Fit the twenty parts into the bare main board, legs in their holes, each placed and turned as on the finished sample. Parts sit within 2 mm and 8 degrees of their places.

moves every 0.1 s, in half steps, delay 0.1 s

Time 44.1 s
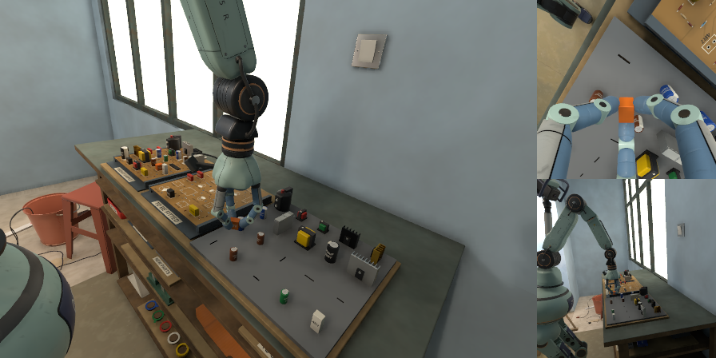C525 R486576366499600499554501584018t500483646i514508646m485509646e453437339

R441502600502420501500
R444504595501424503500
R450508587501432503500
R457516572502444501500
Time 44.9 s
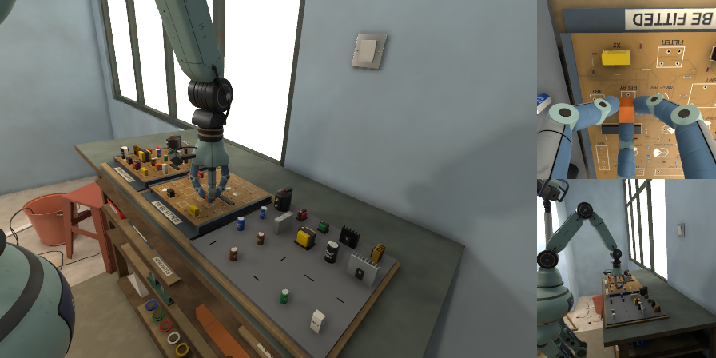C525 R468581397499600498472501596018t500483646i514508646m485509646e445444357

hold
hold
R499502497502500501500
R499504497503500499500
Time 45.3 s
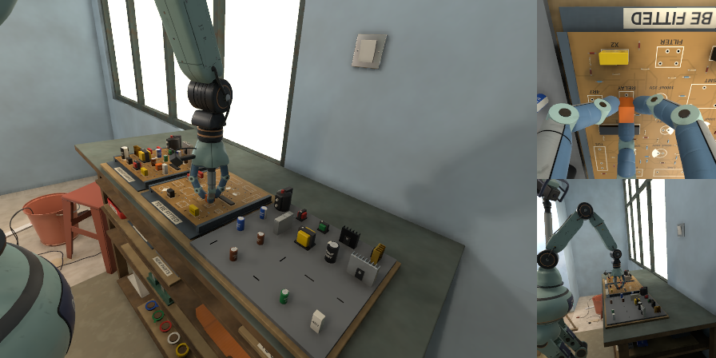C525 R467581397499600499472501596018t500483646i514508646m485509646e445445357

R498504499
R498506499501500498500
R500508500t500503499i497497498m504499498
R500508500
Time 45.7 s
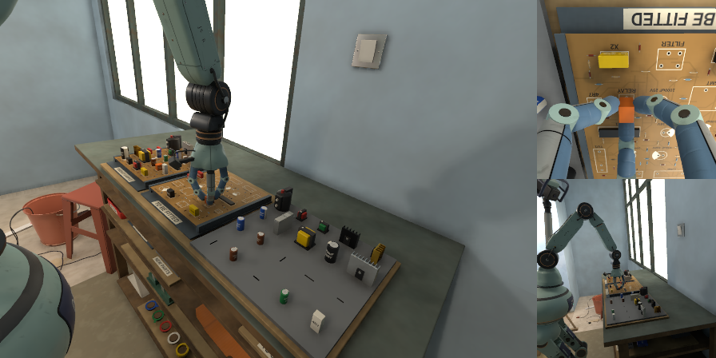C525 R467583397500600500472500596018t500483646i514508646m485509646e445445357

R500508500
R500508500
hold
hold
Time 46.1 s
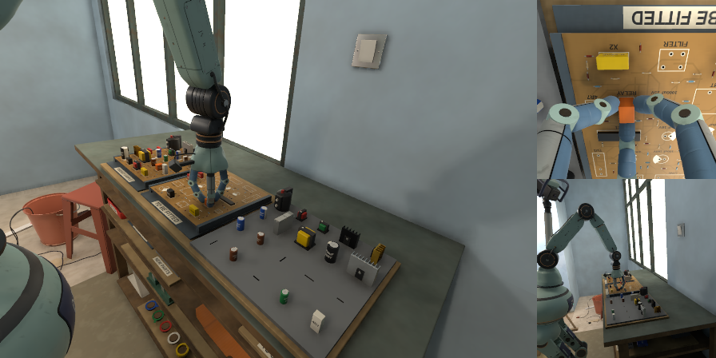C525 R467584397500600500472500596017t500483646i514508646m486509646e446446358

Rm502498499
Rt500501500i498499500m501499500
Rt500499500i501500500m499500500
Rt500497500i502501500m498501500
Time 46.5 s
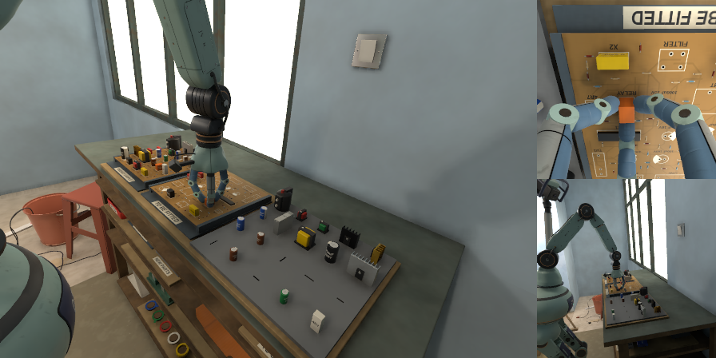C525 R467584397500600500472500596018t500483646i515508647m485509646e446446358

Rt500496500i504502500m497502500
Rm497502500
Rt500498500m498501500
Rt500498500
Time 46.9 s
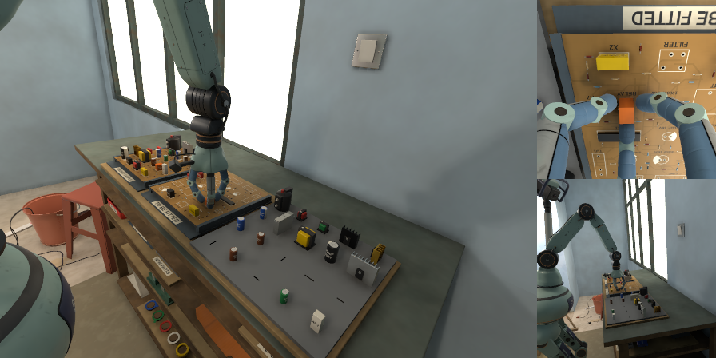C525 R467584397500600500472500596026t500479647i518510647m482511646e446446358

Ri501501500m499500500
R500492500
R501478498
R508468488500508500500
R517464475500520500500
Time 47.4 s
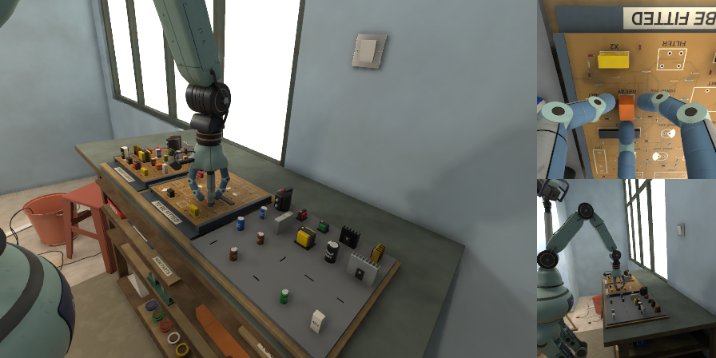C525 R467582396500600500472500596028t500478647i519511647m481511646e445445357

R531472453500538500500
R546488430499554502500
R559498414499566502500
R566500404500574500500
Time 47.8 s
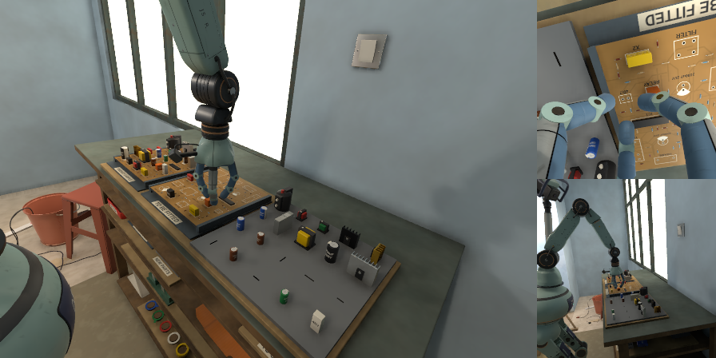C525 R474577387500600500499500600028t500478647i519511647m481511646e447440349

R567500398498578499500
R570500398498578499500
R569500399498578499500
R569500399498578499500
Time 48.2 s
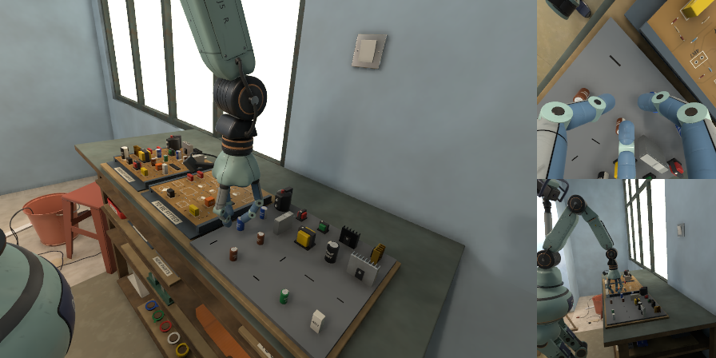C525 R489577365499600501553500584028t500478647i519511647m481511646e454438339

R567500398497578501500
R567500398497578501500
R563506408498570499500
R555516421498560499500
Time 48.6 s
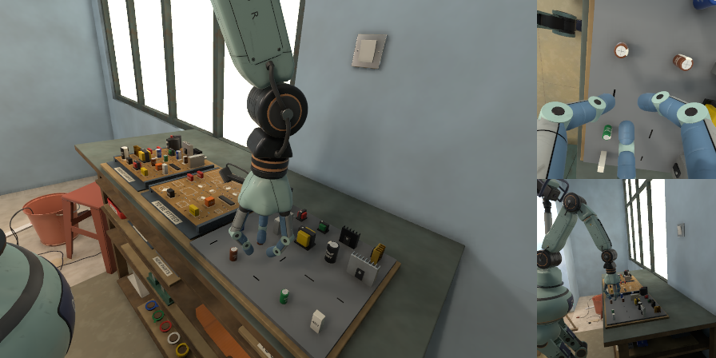C525 R504577343499600500592501540028t500478647i519511647m481511646e462439329

R540524440498546499500
R525528462498530499500
R512520482498514499500
hold
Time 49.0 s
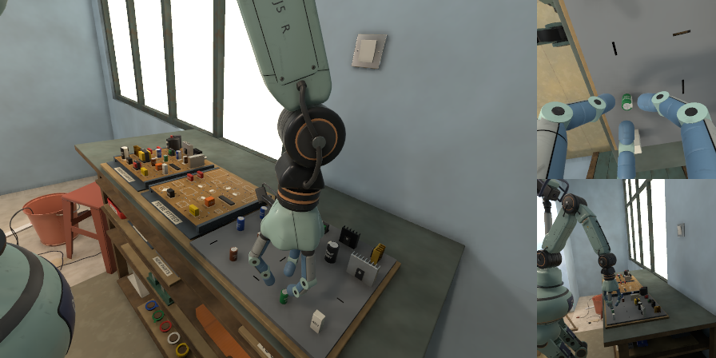C525 R513581329499600500600501505028t500478647i519511647m481511646e470443323

hold
R499510502t500502500i498499500m501499500
R502522501i498499499
R502524501
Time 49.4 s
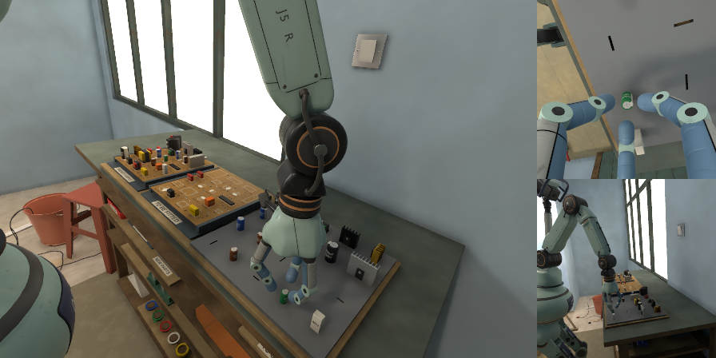C525 R513583328499600500600501503028t500478647i519511647m481511646e471444323

R500518500i498499500
R500510500t500501500i499499500m501500500
R500504500
Rt500502500m501499500
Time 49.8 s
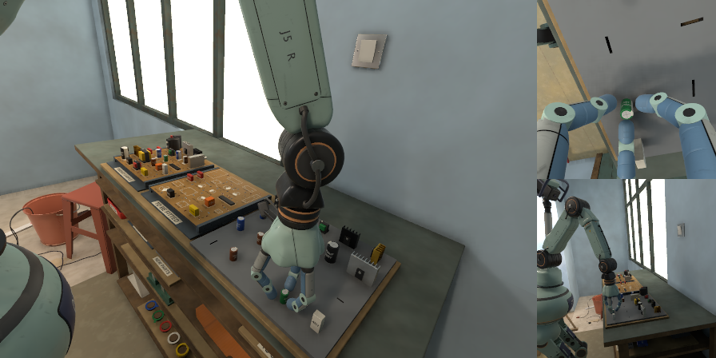C525 R514587328499600500600501503024t500480646i517510646m482510646e474447323

Ri499499500
Rt500504500i497498500m503498500
Rt500505500i496498500
Rt500505500m503498500
Rt500505500i496498500m504498500
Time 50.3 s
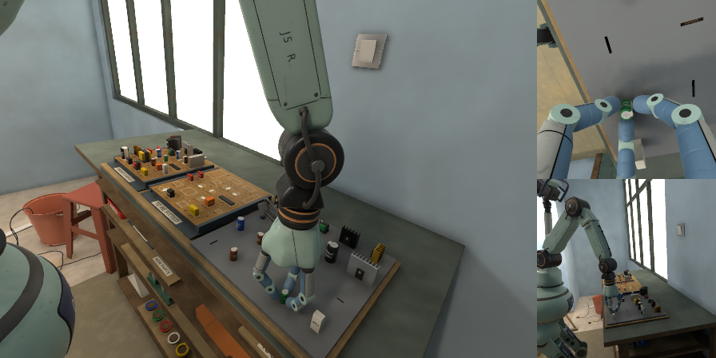C525 R514587328499600500600501503016t500485647i514508646m485508646e474447323

Rt500505500i496498500
Rt500505500m504498500
Rt500502499i498499499m502499499
Rt500503498i496498498m504498498
R500500500i496497497
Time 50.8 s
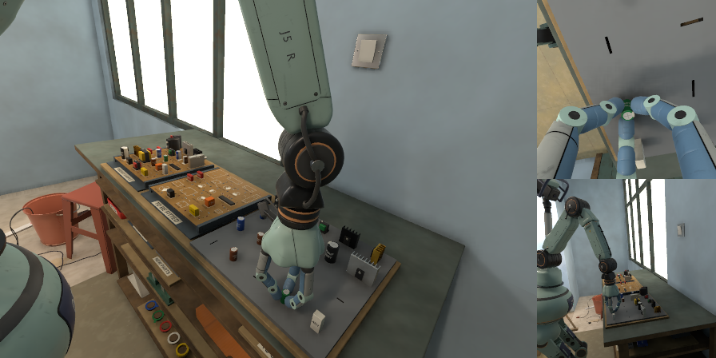C525 R514587328499600500600501503011t500488647i512507647m487507647e474447323

R500488500
R498474503500498500500i496498498
R489456517500492500500
R481446536500482500500
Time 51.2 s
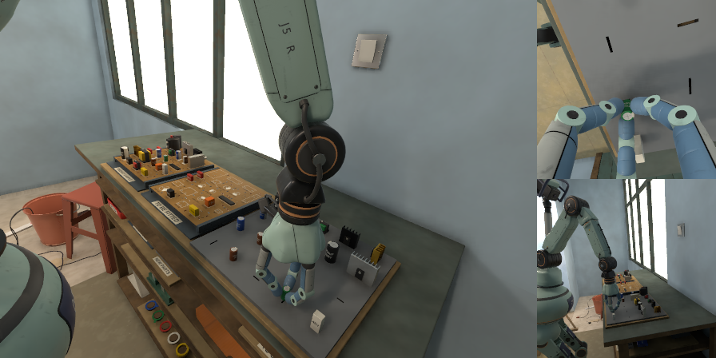C525 R513584329499600500600501504011t500488647i512507646m488507646e472445323

R466458562500468500500
R455478583500458500500
R447490599500450500500
R441498607502444501500
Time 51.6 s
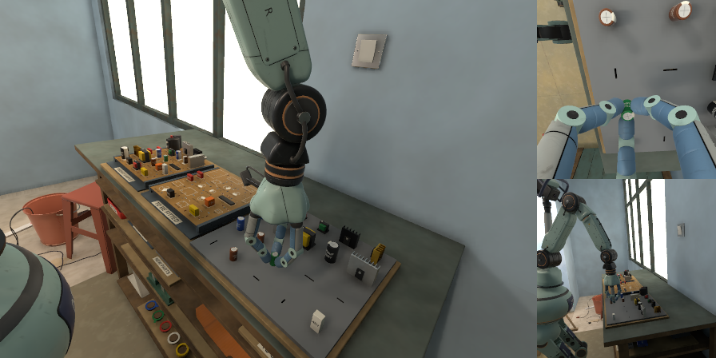C525 R507576341500600500597500526011t500488647i512507646m488507646e462439328

R439500611502442501500
R441500612502442501500
R441500612502442501500
R441502612501442503500
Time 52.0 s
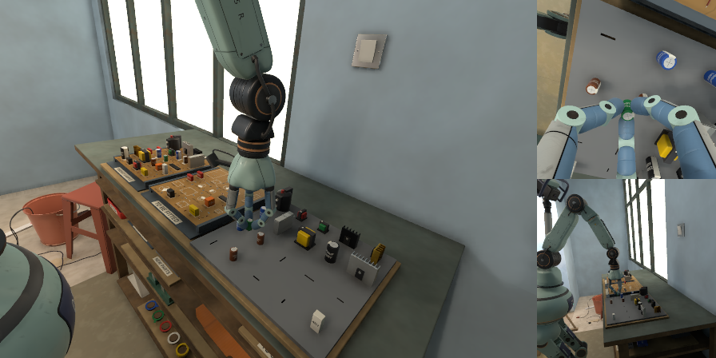C525 R494575365500600500577500564011t500488647i512507646m488507646e455439339

R441500612500444500500
R439500611502444501500
R439500611502442501500
R440504609502444501500
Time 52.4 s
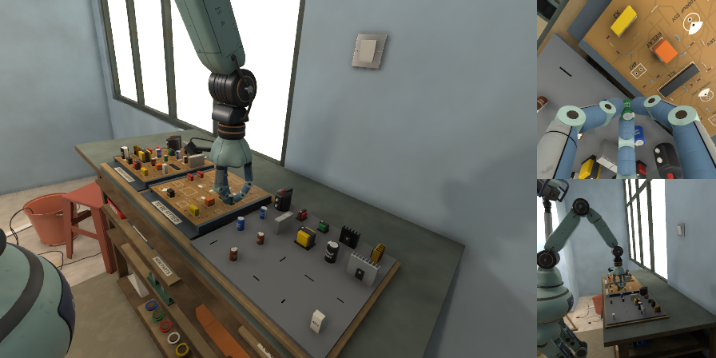C525 R480575389500600499543501590011t500488647i512507646m488507646e449441350

R447510599502450501500
R457518584502456501500
R469526558502468501500
R481528536502482501500
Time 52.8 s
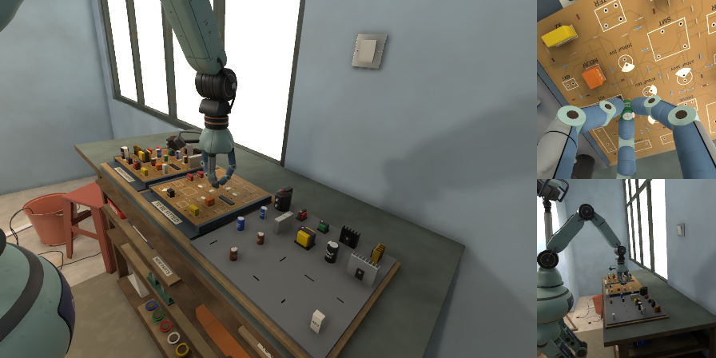C525 R468577411500600499506501600011t500488647i512507646m488507646e444447361

R492516516502492501500
hold
R500500500
hold
